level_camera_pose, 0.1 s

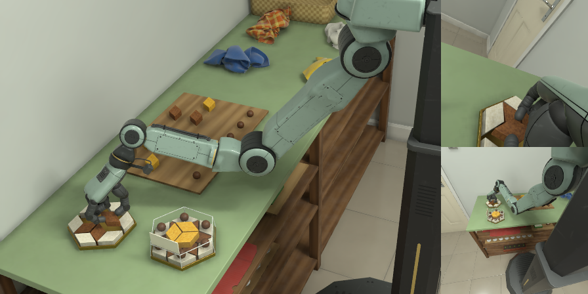R -409 1161 1310, 0 100 0, -86 0 -51, 16, tips 23 32 129, 23 79 131, 8 53 78, -13 50 69. Base. Camera 1996, -5 58 81, 100 8 0
R398790577500600500414500449016t500500500i500500500m500500500r500500500 B500500500

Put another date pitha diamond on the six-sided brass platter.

R398792577500600500414500449001t500503499i500497499r500499501
